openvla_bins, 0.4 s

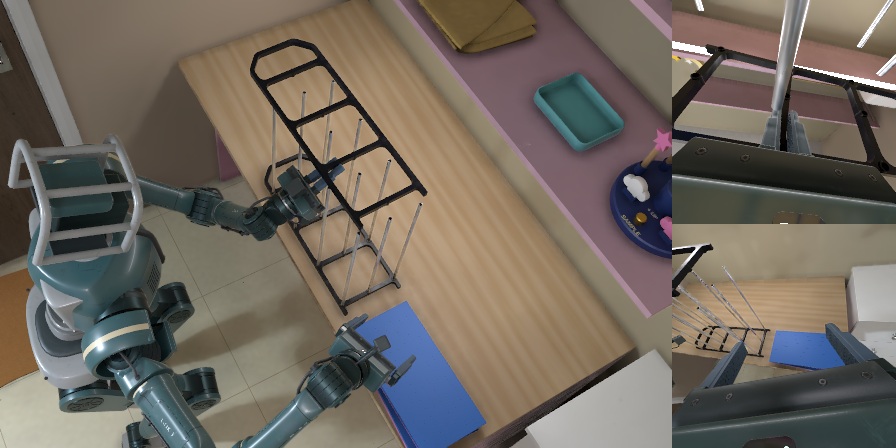R 95 223 1359, 51 -22 83, 73 62 -28, 110. L 0 -125 1536, 80 -60 -10, -53 -77 35, 10. Base. Camera 1728, 8 -49 -87

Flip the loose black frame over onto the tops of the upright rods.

128 128 128 128 128 128 255 137 135 132 125 135 132 0 128 128 128
